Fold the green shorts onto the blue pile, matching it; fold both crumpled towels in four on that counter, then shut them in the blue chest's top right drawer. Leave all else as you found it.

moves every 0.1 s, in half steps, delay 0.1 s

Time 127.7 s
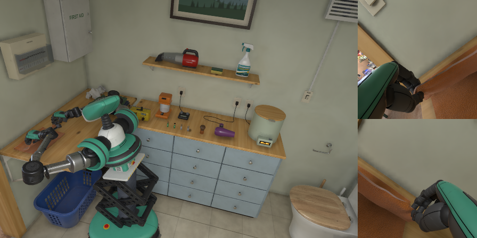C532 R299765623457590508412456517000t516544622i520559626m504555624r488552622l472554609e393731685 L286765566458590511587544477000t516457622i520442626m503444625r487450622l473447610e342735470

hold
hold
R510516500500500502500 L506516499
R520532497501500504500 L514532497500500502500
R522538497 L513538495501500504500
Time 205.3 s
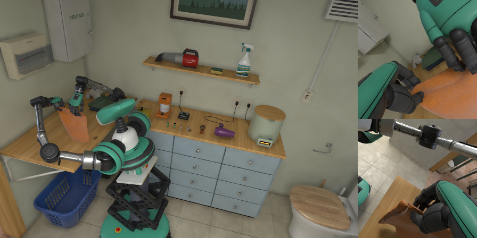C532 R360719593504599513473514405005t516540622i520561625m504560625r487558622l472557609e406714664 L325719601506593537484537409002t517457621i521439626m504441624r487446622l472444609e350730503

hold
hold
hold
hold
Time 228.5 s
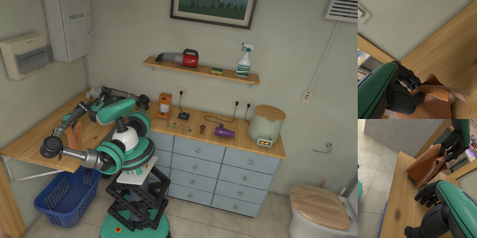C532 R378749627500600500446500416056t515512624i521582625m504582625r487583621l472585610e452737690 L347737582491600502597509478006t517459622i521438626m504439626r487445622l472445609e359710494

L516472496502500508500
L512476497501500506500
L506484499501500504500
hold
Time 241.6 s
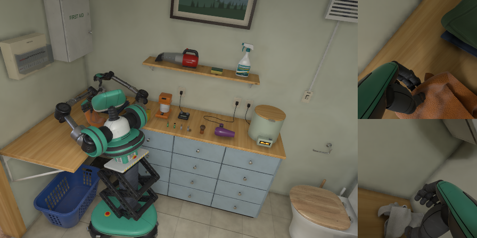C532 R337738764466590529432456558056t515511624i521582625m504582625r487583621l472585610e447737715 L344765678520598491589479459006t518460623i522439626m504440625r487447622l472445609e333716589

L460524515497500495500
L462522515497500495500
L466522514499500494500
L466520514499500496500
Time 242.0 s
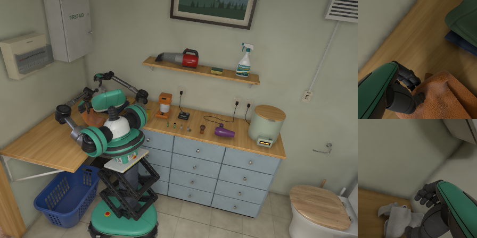C532 R337739764466590529432456558056t515511624i521582625m504582625r487583621l472585610e447738715 L336771681525596489588473460006t518460623i522439626m504440625r487447622l472445609e333721591

L466520514499500496500
L466520514
L468522513500500498500
L470520513500500498500
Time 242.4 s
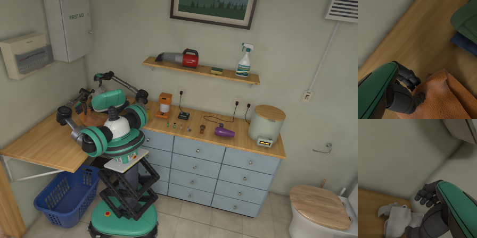C532 R337739764467590529432456558056t515511624i521582625m504582625r487583621l472585610e447737715 L329775684526596488587471460006t518460623i522439626m504440625r487447622l472445609e333725594

L472520511500500498500e501528514
L474518510500500498500e503524512
L477518507
L483516506
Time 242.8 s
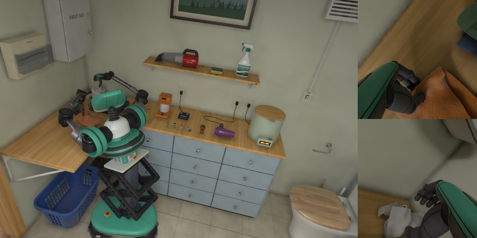C532 R337739764466590529432456558056t515511624i521582625m504582625r487583621l472585610e447738715 L323780686528595487586469460006t518460623i522439626m504440625r487447622l472445609e334730596

L487518505
L489514505
L493508504
hold
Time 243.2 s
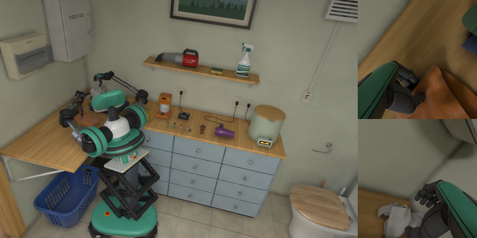C532 R337739764466590529432456558056t515511624i521582625m504582625r487583621l472585610e447738715 L321783687528595487586469460006t518460623i522439626m504440625r487447622l472445609e334732597

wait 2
Lt500477489i499518493m500509496
L498498500500500502500t499489496i499511497m500505498r500496500l500497500
L496498501t497503500i499502499m500500499r500492500l500493500
L496496501501500504500t497507501i499500499m501499499
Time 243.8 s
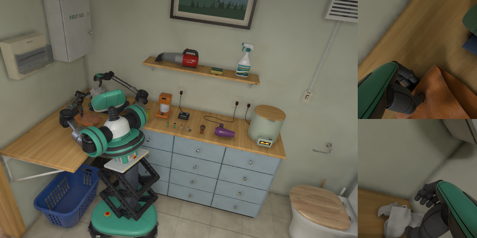C532 R337739764466590529432456558056t515511624i521582625m504582625r487583621l472585610e447738715 L320783687527595488587470460008t518462623i521438626m503440626r487443622l472442609e334732598

L496496501t497512501i500496499m501494499r500491500l500491500
L496494501503500503500t497507501i500498500m500497500r500497500l500496500
L494490501503500505500t498511500i500493500m500493500r500493500l500492500
L494484501504500507500t499504500i500497500m500497500r500497500l500496500
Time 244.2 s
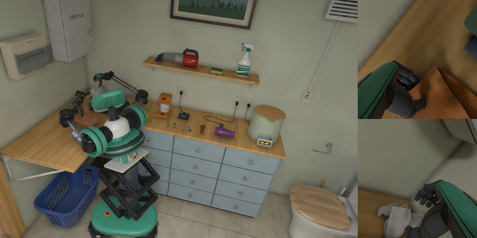C532 R337739764466590529432456558056t515511624i521582625m504582625r487583621l472585610e447738715 L319781688524596489588474460024t514473624i521435625m504435625r487435622l472433609e334731597

L496476501504500507500t501506500i500493500m500493500r500492500l500492500
L498472498504500507500t501500500i500497500m500498500r500497500l500497500
L503466493504500507500t501506500i500493500m500493500r500492500l500493500
L509458488504502507500t500502500i500498500m500498500r500498500l500498500
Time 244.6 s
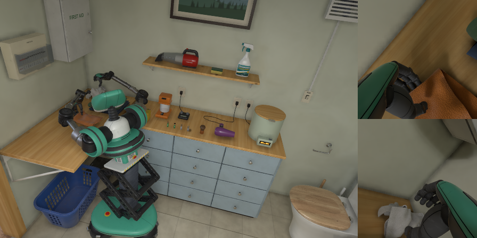C532 R337739764466590529432456558056t515511624i521582625m504582625r487583621l472585610e447738715 L318777688519598491589479459033t515477624i521429625m504429625r487429622l472427609e333728595

L520448479503504505500t500506500i500494500m500494500r500494500l500494500
L528444471501504506500t500502500i500498500m500498500r500498500l500498500
L529442465501502506500t500505500i500495500m500495500r500495500l500495500
L532442462501502504500t500502500i500498500m500498500r500498500l500498500
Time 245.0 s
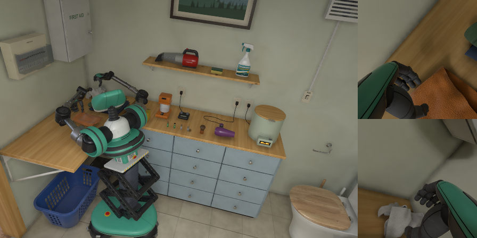C532 R337739764466590529432456558056t515511624i521582625m504582625r487583621l472585610e447738715 L323765683514599494589485457043t515482624i521424625m504424625r487424622l472422609e331721589

L534446459500504502500t500504500i500497500m500497500r500496500l500496500
L535448457500508502500t500502500r500498500l500498500
L538450450500508502500t500502500i500498500m500498500r500498500l500498500
L542450443500506502500t500502500i500498500m500498500r500498500l500498500
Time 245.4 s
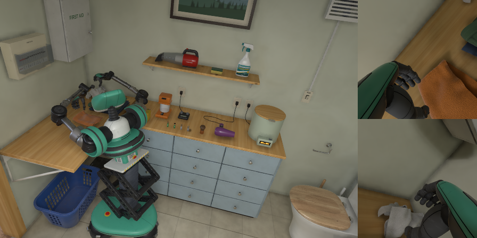C532 R337739764466590529432456558056t515511624i521582625m504582625r487583621l472585610e447738715 L330754674511599495587488453050t515486624i521421625m504421625r487420622l472418610e328716581

L545450438500506502500e491472453
L549452435500508502500t500502500i500498500m500498500e495468450
L552452431500508502500
L550456431500506502500
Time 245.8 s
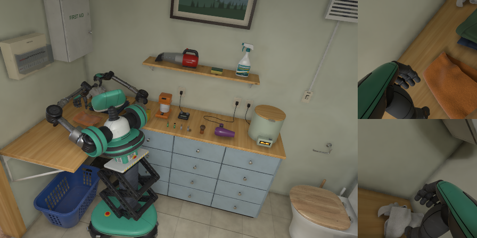C532 R337739764466590529432456558056t515511624i521582625m504582625r487583621l472585610e447738715 L341742658508600496585491448055t515488624i521418625m504418625r487418622l472416609e326710570

L531474456498504500500
L511492485
hold
hold
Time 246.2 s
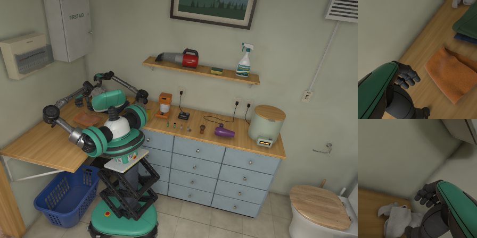C532 R337739764466590529432456558056t515511624i521582625m504582625r487583621l472585610e447738715 L345738653507600496584492446055t515488624i521418625m504418625r487418622l472416609e326708567

L502498500500500500500
hold
R492504502500506500500t500501500i500499500r500499500l500499500
R476516510502514502500
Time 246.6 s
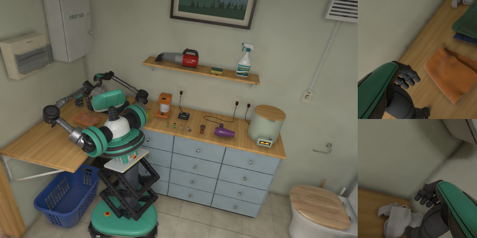C532 R337739764467590529433456559056t515512624i521582625m504582625r487583621l472584610e446738715 L346738653507600495584491446055t515488624i521418625m504418625r487418622l472416609e326708567

R465526516502520502500m500499500 L498502500
R463528517502524502500
R464528514503524503500t500501500i500499500r500499500
R468528513503522503500e460498495
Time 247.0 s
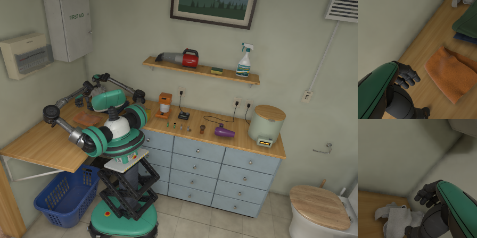C532 R330744768470589535442454568054t515512624i521581625m504581625r487582621l472584610e437739714 L345739653507600495584491446055t515488624i521418625m504418625r487418622l472416609e326708567

R473528514504522501500t500503500i500498500m500499500l500499500 L502498500
R474526514504524501500t500501500i500499500
R476528512502522502500r500499500
R478530511502518502500
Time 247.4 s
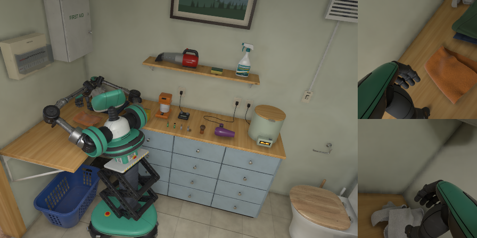C532 R324750771476588541456452576051t515514625i521580625m504580625r487581621l472583610e427739713 L346738653507600495584491446055t515488624i521418625m504418625r487418622l472416609e326708567

R480532513502516502500
R482530512502516502500
R484530512502516502500i500499500m500499500l500499500
R486532511502514500500
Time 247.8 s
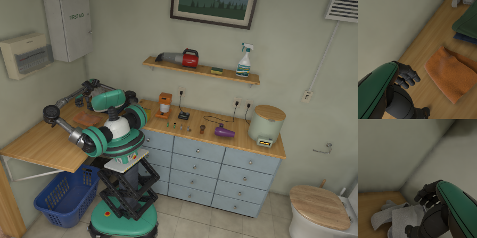C532 R320757774480587545466451580051t515514624i521580625m504580625r487580621l472583610e419741710 L346738653507600495584491446055t515488624i521418625m504418625r487418622l472416609e326708567

R492526508502512500500
R497510503
hold
hold
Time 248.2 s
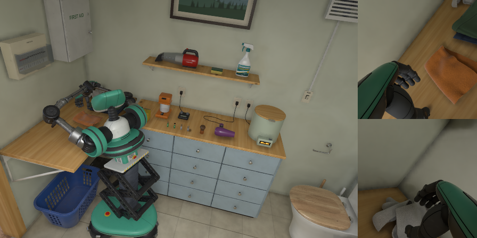C532 R318761776484586547471450582051t515514624i521579625m504579625r487580621l472582610e416742708 L345738653507600495584491446055t515488624i521418625m504418625r487418622l472416609e326708567

hold
R500500500
hold
R498502502
hold
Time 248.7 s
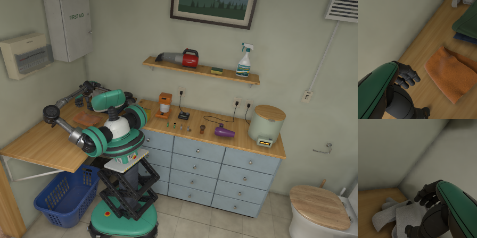C532 R318762776483586547471450582051t515514624i521579625m504579625r487580621l472582610e416742708 L346738653507600495584491446055t515488624i521418625m504418625r487418622l472416609e326708567

hold
hold
R497512505502504502500t500501500r500499500
R494526510504508501500l500499500
R492534510504510501500t500505500i500497500m500498500r500499500
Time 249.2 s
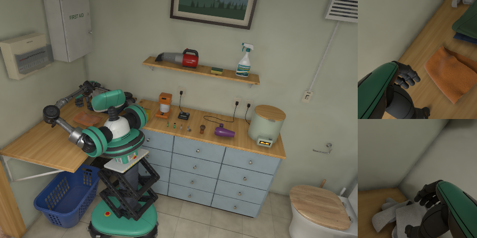C532 R318764777484586549473449582050t515514624i521579625m504579625r487580621l472582610e413744707 L346738653507600495584491446055t515488624i521418625m504418625r487418622l472416609e326708567

R492532512504512501500t500502500i500499500r500499500
R494530512504512501500t500504500i500498500r500499500
R494528510504510501500t500499500i500501500
R496528509504508501500
